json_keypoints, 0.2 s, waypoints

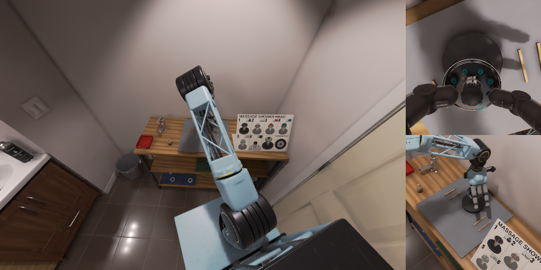R 846 -191 152, 0 0 -100, -75 -66 0, 37, tips 0 -31 158, 30 122 160, 0 29 160, -30 120 161. Camera 14 174 909, 63 -25 -73, -37 -93 0
{"arm": {"points": [846.2, -190.6, 272.2, 867.2, -172.0, 152.1, 824.1, -209.8, 152.3], "thumb": [0.0, -31.3, 157.7], "index": [30.3, 121.6, 159.8], "middle": [0.0, 29.3, 159.9], "ring": [-30.3, 120.2, 161.0]}}

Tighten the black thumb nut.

{"arm": {"points": [847.3, -191.1, 274.0, 859.6, -164.9, 154.0, 834.5, -216.9, 154.0], "thumb": [0.0, -31.6, 157.6], "index": [30.3, 126.0, 155.4], "middle": [0.0, 29.3, 159.6], "ring": [-30.3, 124.7, 156.7]}}
